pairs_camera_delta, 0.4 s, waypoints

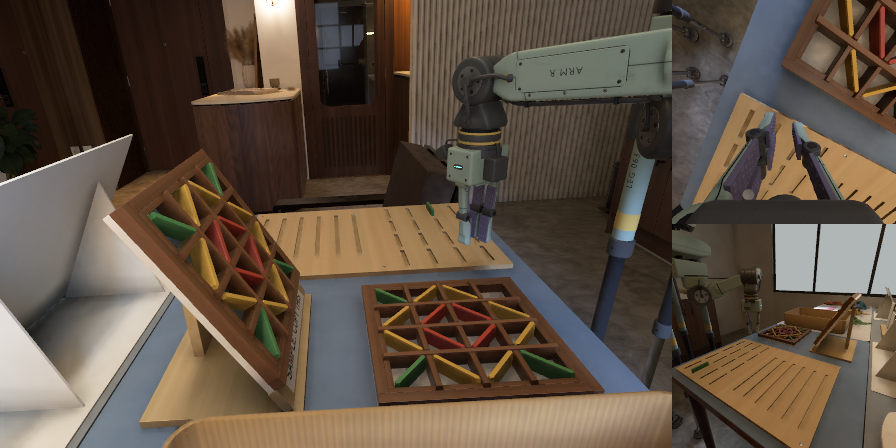R 234 13 686, 5 93 37, -86 23 -45, 21. Base. Camera 354, -5 -92 -38

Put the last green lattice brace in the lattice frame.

position x=-4 y=-55 z=+134 rotation rx=+1.1 ry=+11.2 rz=+4.5 | base forward=+0 left=+0 turn_left=+0.0
